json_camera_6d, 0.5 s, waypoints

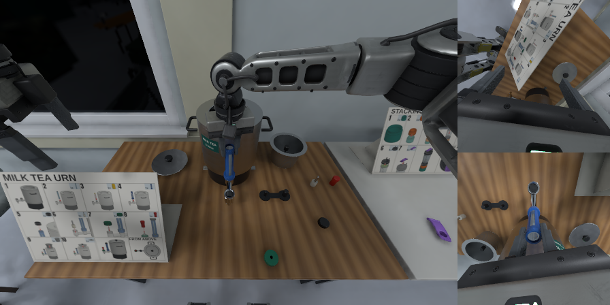R 2 -5 441, 0 70 71, -98 15 -15, 26. L -329 -22 296, 0 71 71, -34 -66 67, 110. Base. Head 0 45. Camera 583, 0 -71 -71
{"right": {"position": [0.002, -0.005, 0.441], "rotation": [0.216, 0.695, -0.686, -0.976, 0.154, -0.151], "gripper": 0.026}, "left": {"position": [-0.329, -0.022, 0.296], "rotation": [-0.940, 0.243, -0.237, -0.340, -0.664, 0.666], "gripper": 0.110}, "base": [0.000, 0.000, 0.000], "head": [0.007, 0.786]}

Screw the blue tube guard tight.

{"right": {"position": [0.003, -0.005, 0.441], "rotation": [-0.091, 0.707, -0.701, -0.996, -0.064, 0.065], "gripper": 0.014}, "left": {"position": [-0.329, -0.022, 0.296], "rotation": [-0.940, 0.243, -0.237, -0.340, -0.664, 0.666], "gripper": 0.110}, "base": [0.000, 0.000, 0.000], "head": [0.006, 0.784]}
